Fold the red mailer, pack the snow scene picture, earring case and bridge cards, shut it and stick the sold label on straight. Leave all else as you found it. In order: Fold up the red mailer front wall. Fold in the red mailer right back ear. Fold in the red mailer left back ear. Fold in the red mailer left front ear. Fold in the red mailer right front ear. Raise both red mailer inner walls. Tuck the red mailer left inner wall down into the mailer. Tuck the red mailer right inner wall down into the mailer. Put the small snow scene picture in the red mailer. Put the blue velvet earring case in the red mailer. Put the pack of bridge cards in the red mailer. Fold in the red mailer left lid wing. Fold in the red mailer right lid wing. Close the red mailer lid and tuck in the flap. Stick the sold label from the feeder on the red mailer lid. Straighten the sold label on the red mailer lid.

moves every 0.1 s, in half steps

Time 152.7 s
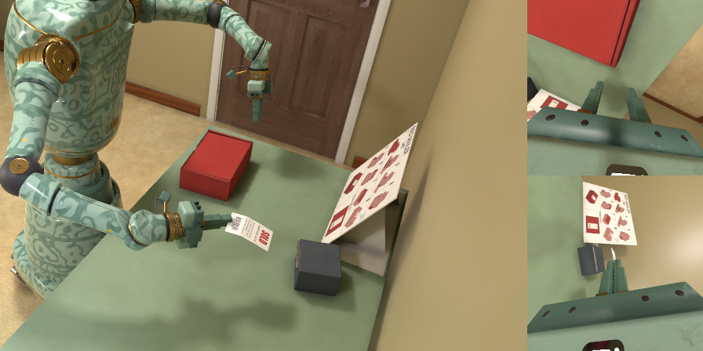C537 R516729496592505539505400502000e396711492 L533740630513596476521521595042e491686707

B457510461
B469507472
B485503486
hold
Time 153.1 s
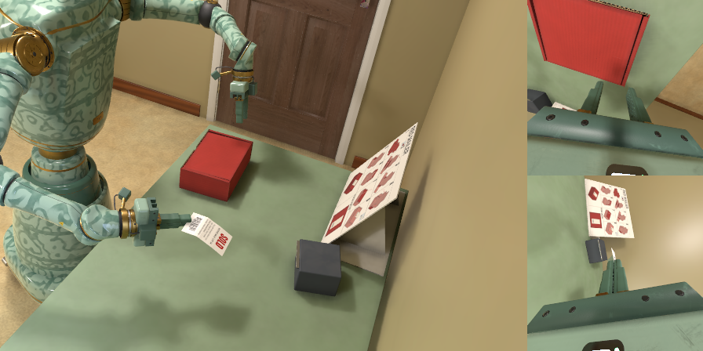C537 R492729492595505531505400502000e372711497 L520739624511596475529521593042e486686704

hold
hold
hold
hold
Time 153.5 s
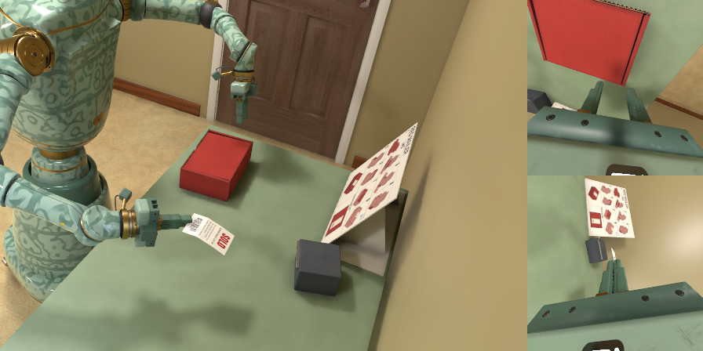C537 R492729492595505531505400501000e372711497 L521740624511596475529521593042e486686704

hold
hold
hold
R498500545500500502500
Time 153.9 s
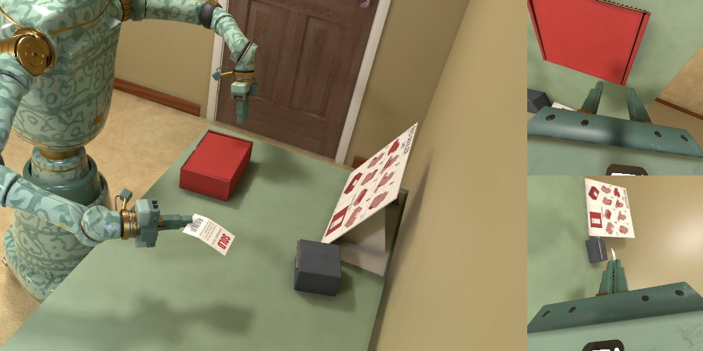C537 R492729492595506530505400502000e372711497 L521740624510596475529521593042e486686704

R498500587501500504500e479492497
R497500607501500504500e481486495
R497502607503500504500e492494497
R497504607503500506500
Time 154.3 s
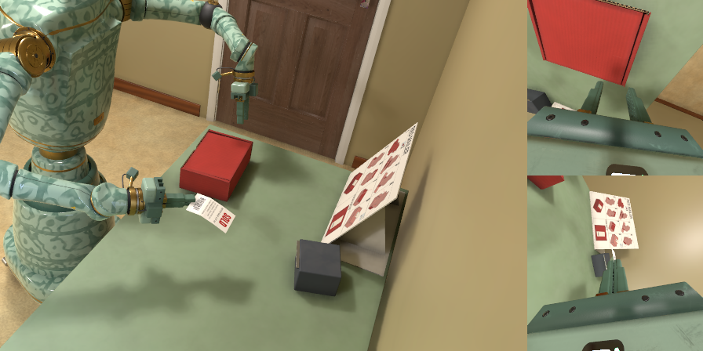C537 R492730515595508530509400500000e369709496 L521740624510596475529521593042e486686704

R499504607501498506500
R497502609501498504500
R497500607503500504500
R497502607503500506500
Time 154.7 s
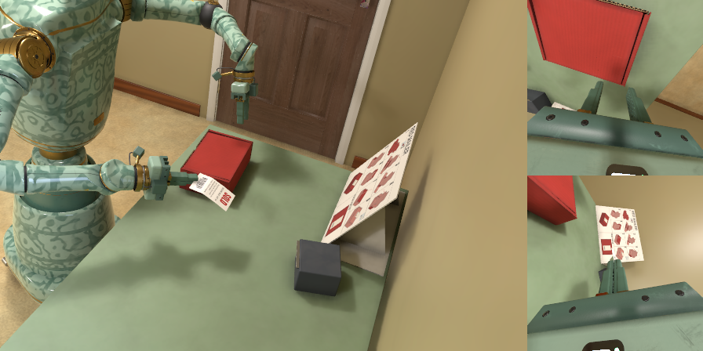C537 R492731537594512531513401499000e370714499 L521740624510596475529521593042e486686704

R499502607501498506500e524544525
R499502607501498506500e529552532
R497502609e532556538
R497502607503500504500e536554543
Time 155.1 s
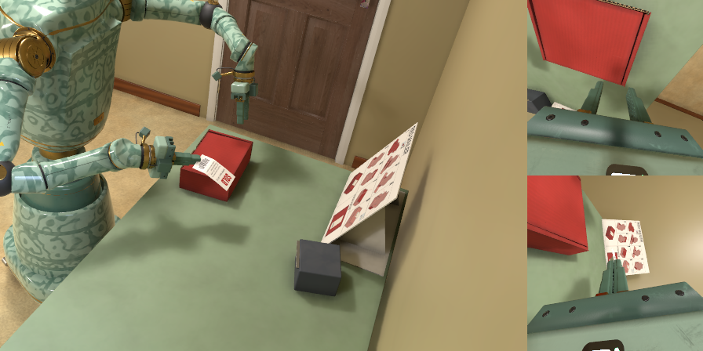C537 R492732560594515531517401498000e376725505 L521740624510596475529521593042e486686704

R497502607503500506500
R497500607501500506500
R497502607501500506500
R499504607503498506500e545554572
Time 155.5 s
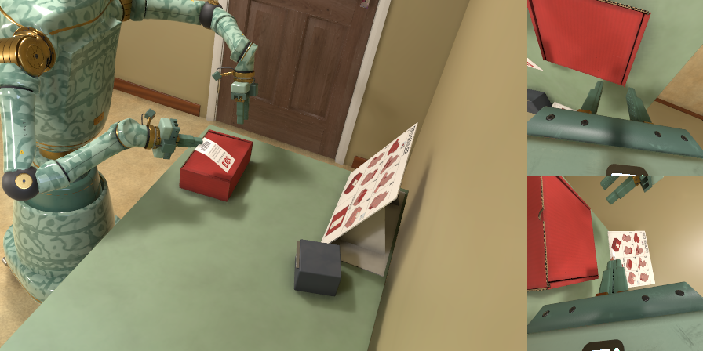C537 R491733583593519532521402497000e385737518 L521740624510596475529521593042e486686704

R499502607503498504500e543548577
R501504607501500504500e542544585
R502508603501500506500e532544596
R504510572e515534577
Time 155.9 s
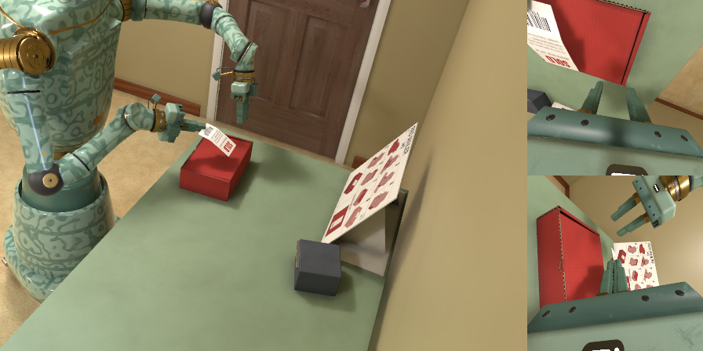C537 R492734604592522532525403496000e393747536 L521740624510596475529521593042e486686704

R507512537e503520548
R514516510
R516520500
R512512496
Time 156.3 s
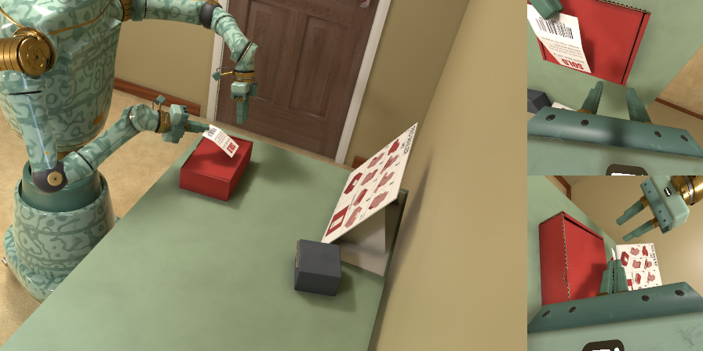C537 R495737607592522532525403496000e394750542 L521740624510596475529521593042e486686704

R504504497
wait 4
R498498500
hold
hold
R498500500
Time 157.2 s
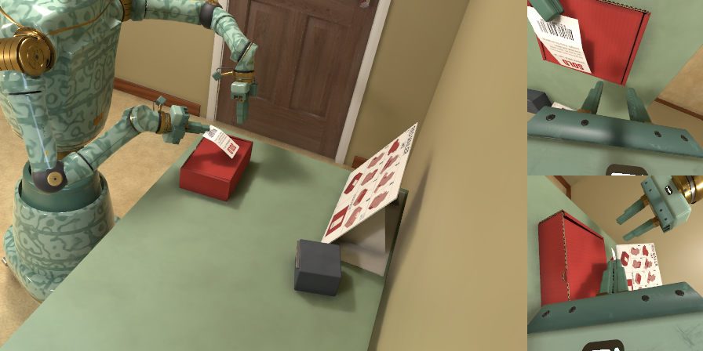C537 R495738606592522532525403496000e394750542 L521740624510596475529521593042e486686704

hold
hold
R496510503506502499500 L490500457505500505500
R494522503510502499500 L481504412512502512500
R492528501508502497500 L478506390514502516500
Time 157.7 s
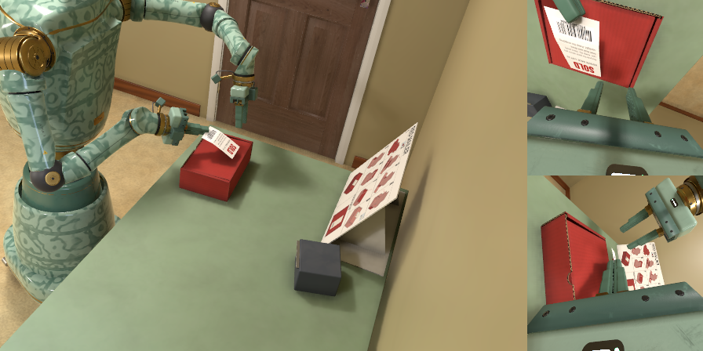C537 R495740607592521532524403492000e391751544 L519740615506598479529519594042e488685693

R494526499 L479508398514502514500
R494520503 L484512428511502508500
R494514503 L490522459510500503500
L495542480512500498500
